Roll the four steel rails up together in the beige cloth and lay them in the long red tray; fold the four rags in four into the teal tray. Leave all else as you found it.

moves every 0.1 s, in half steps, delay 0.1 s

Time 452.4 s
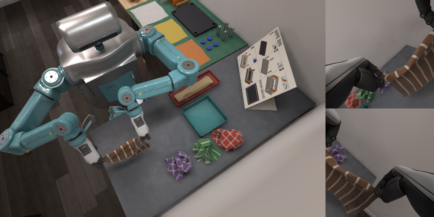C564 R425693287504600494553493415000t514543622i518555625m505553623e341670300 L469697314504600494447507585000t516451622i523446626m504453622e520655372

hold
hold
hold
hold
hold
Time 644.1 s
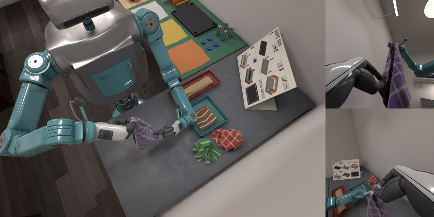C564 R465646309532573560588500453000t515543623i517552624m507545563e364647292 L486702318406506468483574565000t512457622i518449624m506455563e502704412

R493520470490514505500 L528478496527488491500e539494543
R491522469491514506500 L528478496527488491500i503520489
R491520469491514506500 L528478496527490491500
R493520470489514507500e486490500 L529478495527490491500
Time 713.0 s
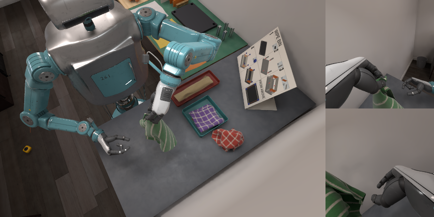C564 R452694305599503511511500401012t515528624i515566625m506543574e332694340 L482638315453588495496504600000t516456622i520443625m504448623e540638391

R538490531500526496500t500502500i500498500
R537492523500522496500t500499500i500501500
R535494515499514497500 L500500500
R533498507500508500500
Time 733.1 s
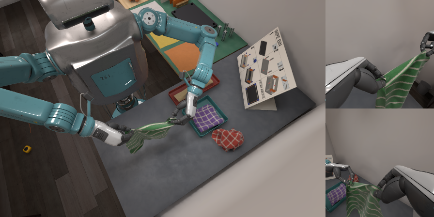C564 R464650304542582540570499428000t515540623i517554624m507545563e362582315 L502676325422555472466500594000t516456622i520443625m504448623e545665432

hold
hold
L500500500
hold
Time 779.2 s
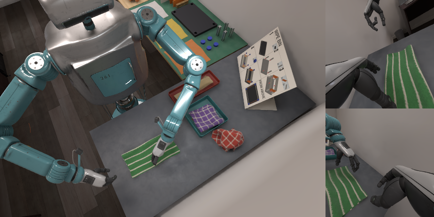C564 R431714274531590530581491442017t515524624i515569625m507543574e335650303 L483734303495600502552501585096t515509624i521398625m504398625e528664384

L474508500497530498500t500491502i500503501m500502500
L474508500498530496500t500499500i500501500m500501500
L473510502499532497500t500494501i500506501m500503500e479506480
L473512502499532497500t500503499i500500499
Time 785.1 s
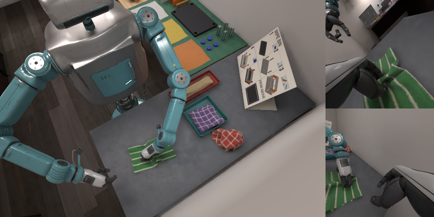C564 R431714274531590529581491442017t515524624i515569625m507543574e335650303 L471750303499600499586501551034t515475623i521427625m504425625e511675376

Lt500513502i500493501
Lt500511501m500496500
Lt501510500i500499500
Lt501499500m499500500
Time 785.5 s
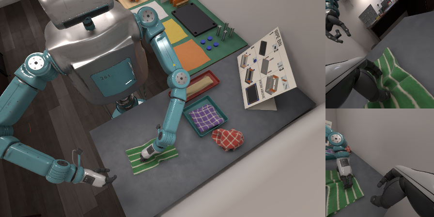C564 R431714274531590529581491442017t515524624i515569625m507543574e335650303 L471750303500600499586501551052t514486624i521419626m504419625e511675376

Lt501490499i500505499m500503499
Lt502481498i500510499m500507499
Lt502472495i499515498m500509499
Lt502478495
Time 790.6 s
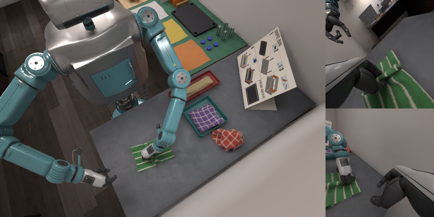C564 R431714274531590530581491442017t515524624i515569625m507543574e335650303 L471749303500600500586501551001t517458622i522443624m504442624e511675376

L502508501t499507501i500497500m500496500
L502506501t499512502i500494501m500494501
Lt498513502i500493501m500494501
Lt499513502i500493501m500495501
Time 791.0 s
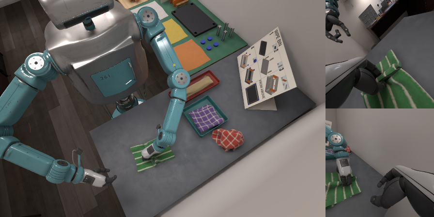C564 R431714274531590529581491442017t515524624i515569625m507543574e335650303 L471750303499600499586501551010t516464623i521440625m504438625e511675376

Lt499510502i500495501
Lt499510501i500494500m500496500
Lt500509501i500495500m500496500
L503508502t500510501i500495500m500498500
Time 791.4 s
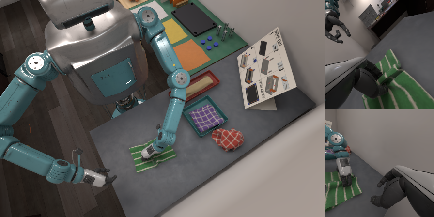C564 R431714274531590530581491442017t515524624i515569625m507543574e335650303 L471750303499600499586501551023t515472624i521434625m504434625e511675376

Lt501509500m500498500
Lt501511500i500497500m500497500
Lt501510500
Lt501510500i500497500m500496500
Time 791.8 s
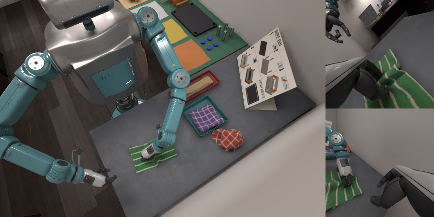C564 R431714274531590530581491442017t515524624i515569625m507543574e335650303 L471750303500600499586501551035t514480624i521429625m504430625e511675376

Li500496500m500495500
Lt501508500i500494500m500493500
Li500494500m500493500
Lt501507500i500492500m500492500
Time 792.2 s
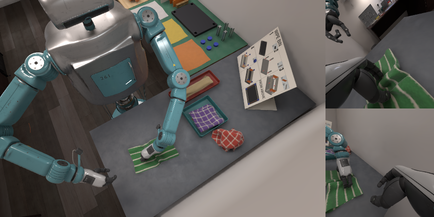C564 R431714274531590530581491442017t515524624i515569625m507543574e335650303 L471750303500600499586501550047t515487624i521425625m504425625e511675376

Lt501505501m500494500
Lt501506501i500493500m500493500
Li500495500
Lt501506500m500496500
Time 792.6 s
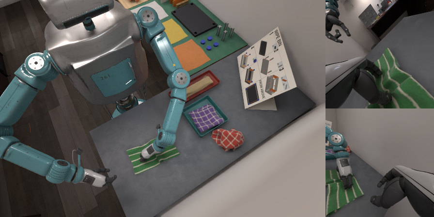C564 R431714274531590529581491442017t515524624i515569625m507543574e335650303 L471750303500600499586501551059t515491624i521417625m504417625e511675376

Li500500501m500500501
Lt501506499i500499500m500499500
hold
Lt501507500i500496500m500496500
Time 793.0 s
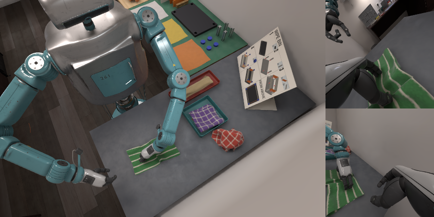C564 R431714274531590530581491442017t515524624i515569625m507543574e335650303 L471750303500600499586500550064t515494624i521415626m504415625e511675376

Lt501506500i500496500m500495500
Lt501506500i500495500m500494500
Lt501506500i500494500m500493501
Lt501506500i500493500m500493501
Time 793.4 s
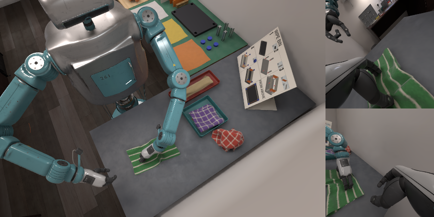C564 R431714274531590530581491442017t515524624i515569625m507543574e335650303 L471750303500600499586501550074t516500624i521410626m504411625e511675376

Lt500506499i500492499m500492500
Lt500505499m500490500
Lt500506500i500498500m500490500
Lt500506500i500499500m500490500
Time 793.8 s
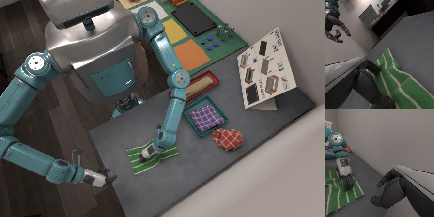C564 R431714274531590530581491442017t515524624i515569625m507543574e335650303 L471750303499600499586501551088t516506624i521403625m504403625e511675376

Lt500505500i500499501m500491500
Lt499503499
Lt499502499i500499500
Lt499497501i500502500m500501500
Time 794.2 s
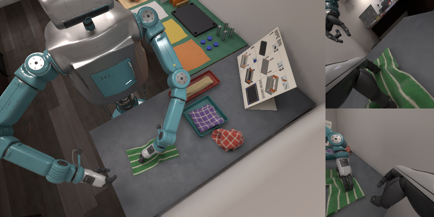C564 R431714274531590529581491442017t515524624i515569625m507543574e335650303 L471750303499600499586501551094t515508624i521402626m504398625e511675376

Lt500490502i500506500m500504500
Lt500485503i500509501m500507500
hold
Lt500490501
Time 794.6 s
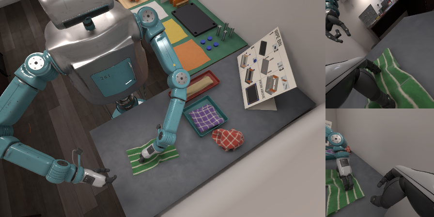C564 R431714274531590529581491442017t515524624i515569625m507543574e335650303 L471750303500600499586501551079t515501626i521409626m504403625e511675376

Lt500496500i500501500
Lt500499500i500499500
L501504503t501501499i500498499
L504496505t500502499m500499500
L505488503i500498499
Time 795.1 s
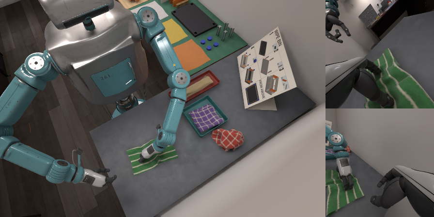C564 R431714274531590530581491442017t515524624i515569625m507543574e335650303 L471750303500600500586500551077t515499625i521409626m504405625e512675377

L505482503i500499500m500501500e516486501
L503484502t500505499i500493500m500497500
L502492501i500494500
hold
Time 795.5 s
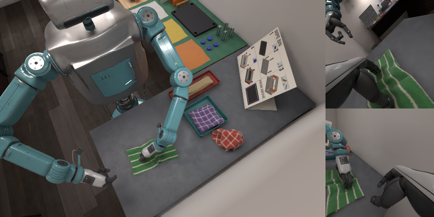C564 R431714274531590530581491442017t515524624i515569625m507543574e335650303 L472747304500600499586501551084t515502624i521404626m504403625e514673377

Lm500499500
hold
L502496501t501497500m500501500
L503490502500504500500t501493501i500503500m500502500
L505486503500506500500t500497500i500502500
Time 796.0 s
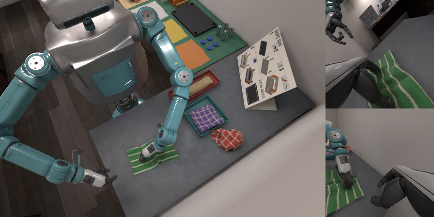C564 R431714274531590530581491442017t515524624i515569625m507543574e335650303 L472747304499600500586501551088t515504624i521402625m504401625e514673377

L507488504500506500500t500496500i500505500m500505500
L508490505500506500500t500495500i500505500m500505500
L508494505500506500500m500505500
L508496505500508500500t500494500i500505500m500505500
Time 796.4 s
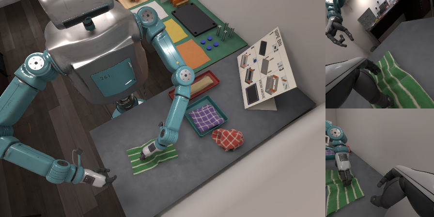C564 R431714274531590530581491442017t515524624i515569625m507543574e335650303 L474744305500600499588501547077t515498624i521407625m504406625e516672378

L509498508502508501500t500495500i500505500m500505500
L509500508500508500500t500496500i500505500m500505500
L505502503500504500500i500504500m500505500
Lt500494500i500503500m500502500
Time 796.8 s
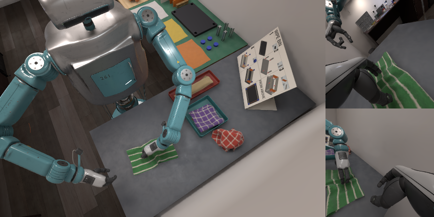C564 R431714274531590530581491442017t515524624i515569625m507543574e335650303 L476743306499600499591501541065t515492624i521413625m504412625e517672378

L500500500t500499500i500501500m500501500
Lt500496500i500503500m500502500
L500504500t500502500i500501500m500501500
L500514500
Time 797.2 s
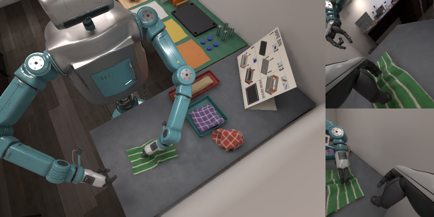C564 R431714274531590530581491442017t515524624i515569625m507543574e335650303 L476744306499600500591501541058t515489624i521416625m504415625e516672378

L500522500i500499500
L500524500
L500522500
L500522500
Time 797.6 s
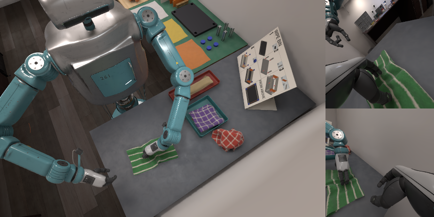C564 R431714274531590530581491442017t515524624i515569625m507543574e335650303 L476748306499600500591501541060t515491624i521416625m504415625e514674378

L500520500
hold
hold
hold
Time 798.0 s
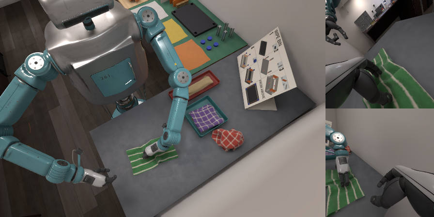C564 R431714274531590529581491442017t515524624i515569625m507543574e335650303 L476750306499600500591501541061t516491624i521416625m504416625e512675377

Lt500497500i500501500
Lt500491500i500505500m500503500
Lt500484499i500509500m500505500
Lt501482498i500511499m500506499
Lt501480497i500514498m500508499
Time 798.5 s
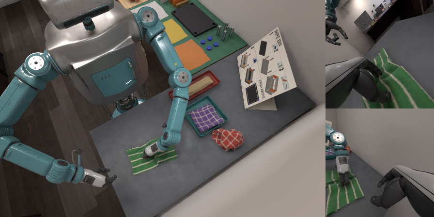C564 R431714274531590530581491442017t515524624i515569625m507543574e335650303 L476750306499600499591501541044t515480624i521422625m504420625e512675377

Lt501489498i500510498m500507499
L501506503t500497500i500505500m500505500
Lt499502501m500504501
Lt499503501m500502501
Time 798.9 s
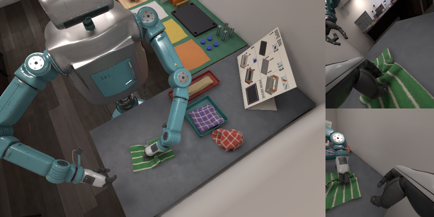C564 R431714274531590530581491442017t515524624i515569625m507543574e335650303 L476750306499600499591501541026t516471623i521431624m505428624e512675378

Lt499507502i500497501m500499501
Lt500511502i500493501m500496501
Lt500512502i500491501m500495501
Lt500512501i500492501m500495501
Lt500511500i500494500m499496500
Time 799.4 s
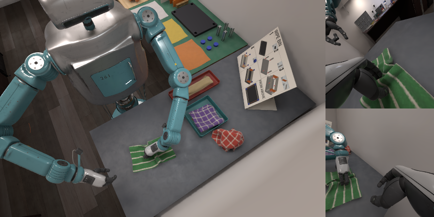C564 R431714274531590529581491442017t515524624i515569625m507543574e335650303 L476750306499600499591501541038t515478624i521425625m504425625e512675377

Lt500509500i500496500m499496500
Lt500507500
Lt501498500i501500500m500500501
Lt501489500i500506500m500503500
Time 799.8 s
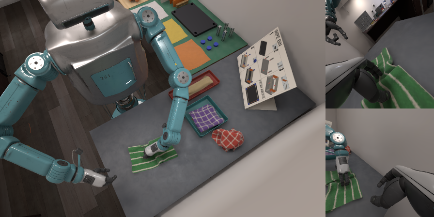C564 R431714274531590530581491442017t515524624i515569625m507543574e335650303 L476750306499600499591501541049t515486624i521421625m504421625e512675377

Lt502480497i500511498m501506499
Lt502474494i499516497m501509498
Lt502476493i499515497m500509498
Lt501488497i500509498
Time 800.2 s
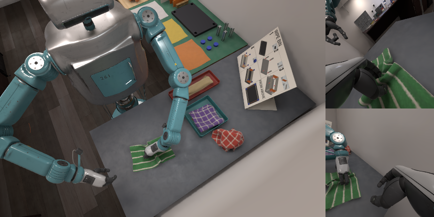C564 R431714274531590530581491442017t515524624i515569625m507543574e335650303 L476751306499600499591501541014t517462620i520436623m504430623e512675378

Lt500500502i500502501m500503501
Lt499505503m500502501
Lt499507503i500498502m500500502
Lt499511503i501494502m500498502
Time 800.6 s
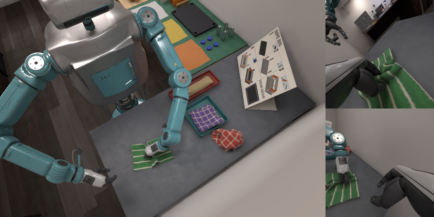C564 R431714274531590530581491442017t515524624i515569625m507543574e335650303 L476751306499600499591501541011t516462621i520439623m504433624e512675378

Lt499514503i501491502m500496502
Lt499513502i501491501m500496501
Lt500511501i500492501m500496501
Lt500509501i500494501m500496501
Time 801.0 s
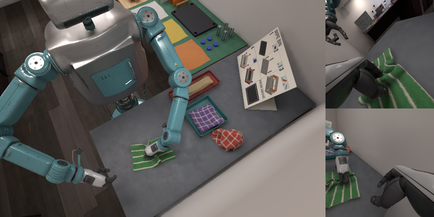C564 R431714274531590529581491442017t515524624i515569625m507543574e335650303 L476750306499600499591501541029t515474624i521431625m504431625e513675378

Lt500508501
Lt500502501i500499501m500501501
Lt501496500i500501500m500501500
Lt501488498i500506499m500504499
Lt502480495i500511497m500506498
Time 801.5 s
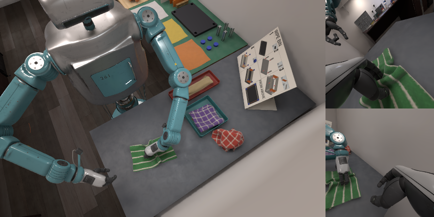C564 R431714274531590529581491442017t515524624i515569625m507543574e335650303 L476750306499600499591501541034t515478624i521429626m504430626e513675378

hold
Lt501491498
Lt500501501i500501501
Lt499505502i500498501m500500501
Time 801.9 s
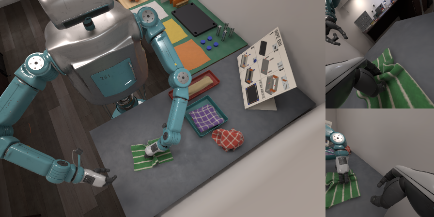C564 R431714274531590530581491442017t515524624i515569625m507543574e335650303 L476751306499600499591501541008t517461621i521439623m504436623e512675378

Lt499506502i500497501
Li500497501m500500501
Lt500504501
Lt500504501i500497501
hold
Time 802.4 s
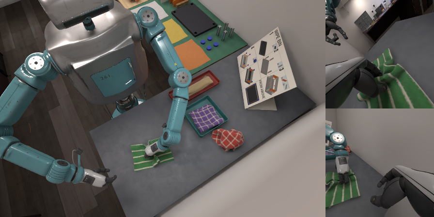C564 R431714274531590529581491442017t515524624i515569625m507543574e335650303 L476750306499600499591501541016t516467623i521437624m504436624e512675378

Lm500499501
Lt500503501
hold
Lt500501501
Li500499501
L502506501t500498500i500501500m500501500
Lt501491497i500506498m500503499
L500504500t502483494i500511497m500506498
hold
Lt501486495i499509498m500505499
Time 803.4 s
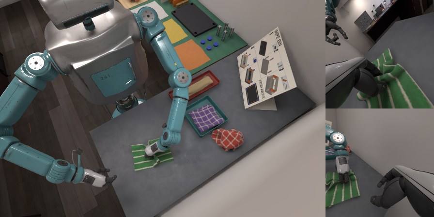C564 R431714274531590530581491442017t515524624i515569625m507543574e335650303 L476751306499600500591501541004t516459621i521442623m504439623e512675377

Lt502480491i499513495m500507498
L500500500
Lt502481492m500506498
Lt501484494i499512496m500505499
L500500500t501486495i499510497m500504499
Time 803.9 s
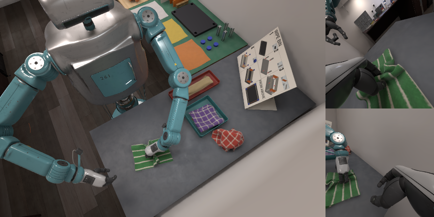C564 R431714274531590530581491442017t515524624i515569625m507543574e335650303 L476750306499600500591501541001t516458622i521442624m504442624e512675377

Lt501489496i500509497
Lt501489496i500509497
L500500500t501488496i500510497
L500498500t501485494i499512496m501505498
L500496500t502482492i499514495m501506498
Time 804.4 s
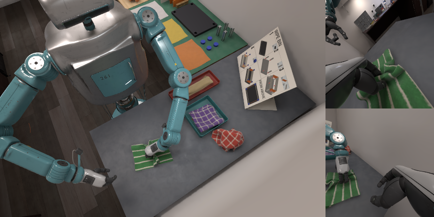C564 R431714274531590530581491442017t515524624i515569625m507543574e335650303 L476750306499600500591501541001t516459623i521443624m504443624e513675378

L500496500t502481491m501507497
L498496499t502480491i499515494
hold
hold
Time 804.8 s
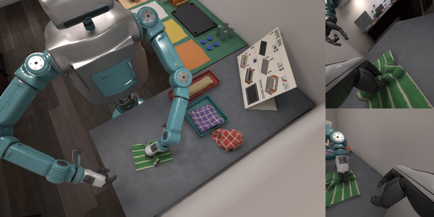C564 R431714274531590530581491442017t515524624i515569625m507543574e335650303 L475749306499600500591501541000t516459623i520443625m505444624e513675378

L500500500m500507497
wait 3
L500486500
L500470500
L502464501e523476500
L501464503
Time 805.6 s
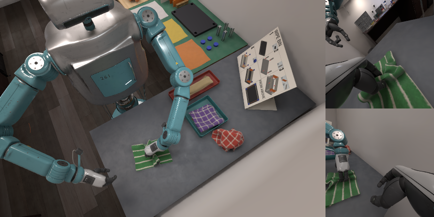C564 R431714274531590530581491442017t515524624i515569625m507543574e335650303 L475745306499600500591501541000t516459623i520443625m505444624e516672378

L501464503
L502464504
L501464506
L501464506
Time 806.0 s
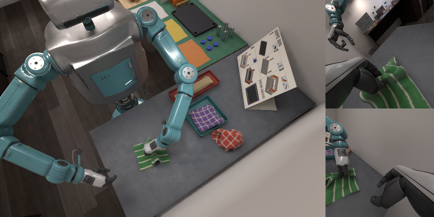C564 R431714274531590530581491442017t515524624i515569625m507543574e335650303 L476739307499600500591501541000t516459623i520443625m505444624e519669379

L500464504
L501464506
L503466507
L504468509502498501500
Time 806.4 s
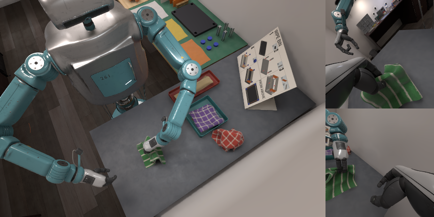C564 R431714274531590530581491442017t515524624i515569625m507543574e335650303 L476730308499600499591501541000t516459623i520443625m505444624e524664380

L507466511500494500500
L506466513500494500500
L508470514500494500500e524476515
L508470514500494500500
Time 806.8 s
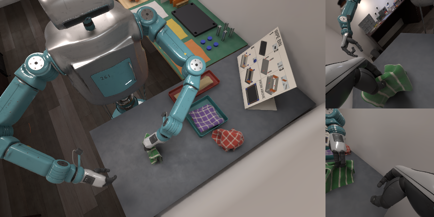C564 R431714274531590530581491442017t515524624i515569625m507543574e335650303 L477723311499600499590501544000t516459623i520443625m505444624e529660383

L507468516502494501500
L508468517502492501500
L509468515501492498500
L508468514501494498500
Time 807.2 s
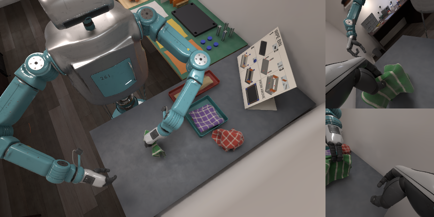C564 R431714274531590530581491442017t515524624i515569625m507543574e335650303 L479716314499600500587501550000t516459623i520443625m505444624e534656387

L508470514500494500500
L508472514500494500500
L506480509
hold
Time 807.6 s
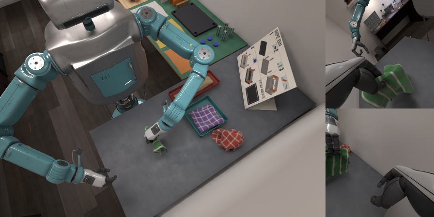C564 R431714274531590530581491442017t515524624i515569625m507543574e335650303 L481710317500600500585500553000t516459623i520443625m505444624e537652390

hold
hold
hold
hold
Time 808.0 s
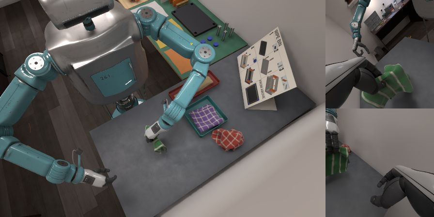C564 R431714274531590530581491442017t515524624i515569625m507543574e335650303 L481709317500600500585500553000t516459623i520443625m505444624e537652390

hold
hold
hold
hold
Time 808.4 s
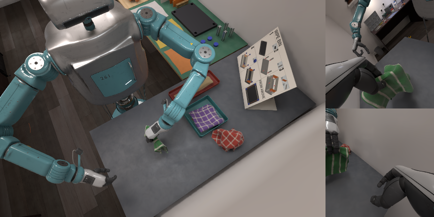C564 R431714274531590530581491442017t515524624i515569625m507543574e335650303 L481709317500600500585500553000t516459623i520443625m505444624e537652390

hold
hold
hold
hold
